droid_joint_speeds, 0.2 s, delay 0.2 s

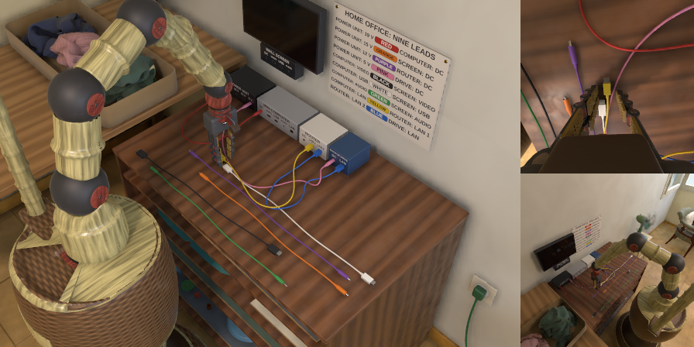R joints -15 15 49 84 0 32 -69, 545 139 725, -1 0 -100, 100 -9 -1, 37. Torso joints 131. Base. Camera -301 -990 2063, 46 53 -71, 73 -68 -2

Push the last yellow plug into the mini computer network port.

[0.00, 0.00, 0.00, 0.00, 0.00, 0.00, 0.00, 0.90, 0.000, 0.000, 0.000, 0.00]
